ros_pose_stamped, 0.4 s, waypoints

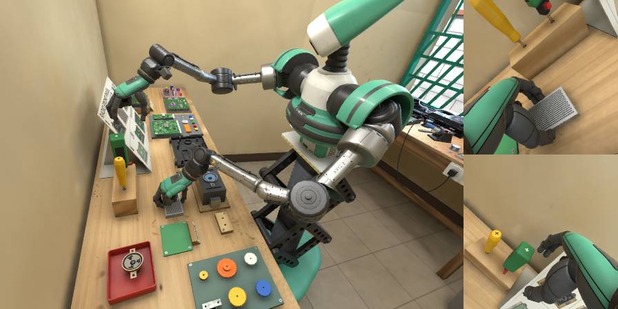R 671 -140 271, 7 2 -100, 98 20 7, 64, tips 16 7 125, 23 86 126, 6 85 125, -10 40 61, -22 40 56. L 564 14 19, 1 -1 -100, -100 2 -1, 54, tips 16 -11 124, 23 -80 125, 6 -80 125, -10 -40 65, -21 -39 58. Base. Camera 634 612 630, -34 -76 -55, -93 34 12
right_pose: {position: {x: 0.6710, y: -0.1402, z: 0.2706}, orientation: {x: 0.633, y: 0.774, z: 0.032, w: 0.020}}
right_gripper: {position: 0.0639}
right_thumb: {thumb_x: 0.0164, thumb_y: 0.0069, thumb_z: 0.1245}
right_index: {index_x: 0.0232, index_y: 0.0864, index_z: 0.1255}
right_middle: {middle_x: 0.0063, middle_y: 0.0853, middle_z: 0.1249}
right_ring: {ring_x: -0.0101, ring_y: 0.0403, ring_z: 0.0614}
right_little: {little_x: -0.0215, little_y: 0.0398, little_z: 0.0560}
left_pose: {position: {x: 0.5642, y: 0.0144, z: 0.0188}, orientation: {x: -0.700, y: 0.714, z: -0.008, w: 0.000}}
left_gripper: {position: 0.0537}
left_thumb: {thumb_x: 0.0155, thumb_y: -0.0114, thumb_z: 0.1243}
left_index: {index_x: 0.0235, index_y: -0.0803, index_z: 0.1250}
left_middle: {middle_x: 0.0064, middle_y: -0.0799, middle_z: 0.1251}
left_ring: {ring_x: -0.0097, ring_y: -0.0399, ring_z: 0.0649}
left_little: {little_x: -0.0213, little_y: -0.0388, little_z: 0.0583}
base: {forward: 0.0000, left: 0.0000, turn_left: 0.000}

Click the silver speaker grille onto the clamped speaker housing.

right_pose: {position: {x: 0.5970, y: -0.1876, z: 0.3031}, orientation: {x: 0.645, y: 0.762, z: 0.042, w: 0.032}}
right_gripper: {position: 0.0647}
right_thumb: {thumb_x: 0.0148, thumb_y: 0.0066, thumb_z: 0.1245}
right_index: {index_x: 0.0231, index_y: 0.0872, index_z: 0.1255}
right_middle: {middle_x: 0.0065, middle_y: 0.0857, middle_z: 0.1249}
right_ring: {ring_x: -0.0100, ring_y: 0.0400, ring_z: 0.0656}
right_little: {little_x: -0.0214, little_y: 0.0395, little_z: 0.0598}
left_pose: {position: {x: 0.5636, y: 0.0146, z: 0.0397}, orientation: {x: -0.700, y: 0.714, z: -0.008, w: 0.001}}
left_gripper: {position: 0.0379}
left_thumb: {thumb_x: 0.0184, thumb_y: -0.0551, thumb_z: 0.1113}
left_index: {index_x: 0.0215, index_y: -0.0571, index_z: 0.1202}
left_middle: {middle_x: 0.0054, middle_y: -0.0569, middle_z: 0.1181}
left_ring: {ring_x: -0.0096, ring_y: -0.0399, ring_z: 0.0609}
left_little: {little_x: -0.0208, little_y: -0.0396, little_z: 0.0544}
